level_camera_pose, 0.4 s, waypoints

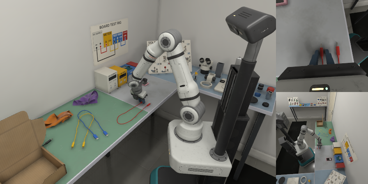R 44 785 1185, 27 90 34, 78 0 -63, 23. Base. Camera 800, 1 51 86, 100 -2 0
R511696546527590534578500437023 B500500500

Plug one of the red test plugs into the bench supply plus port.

R511696546527590534578500437000
